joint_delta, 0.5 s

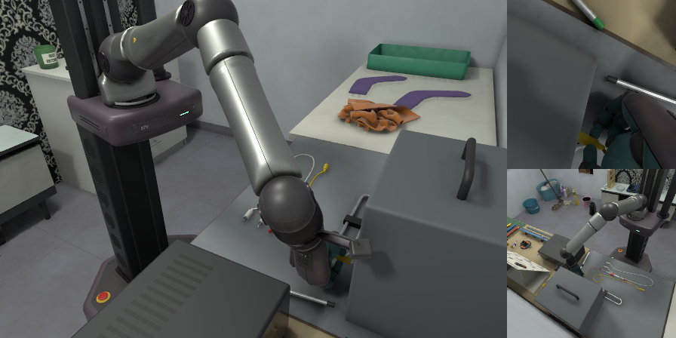R joints 0 71 -23 57 56 69 51, 685 29 45, 0 91 -41, 6 -41 -91, 1, tips 18 35 106, 19 57 107, 6 45 63, -10 43 56, -22 42 51. Torso joints 659. Base. Camera 899 -424 522, -59 62 -52, 73 69 -2

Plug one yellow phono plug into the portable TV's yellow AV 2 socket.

R501511500475498506514499t500507497i501495497m500500501r500500500l500500500 B500500500
